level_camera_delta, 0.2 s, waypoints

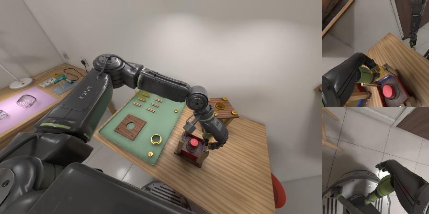R 267 980 -258, -37 77 52, 51 64 -57, 96, tips 15 -12 123, 21 106 124, 4 106 125, -13 107 122, -28 104 102. L 197 432 183, 0 100 -2, -85 1 52, 0, tips 16 -41 124, 24 -55 126, 6 -54 125, -10 -43 56, -22 -42 51. Base. Head 19 48. Camera 1424, 0 74 67, 100 0 0

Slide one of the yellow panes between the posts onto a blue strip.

R500500500500500500500i500500500r500500500 L500522500500500500500t502485495i498508497m499507497r500500500l500500500 B500500500
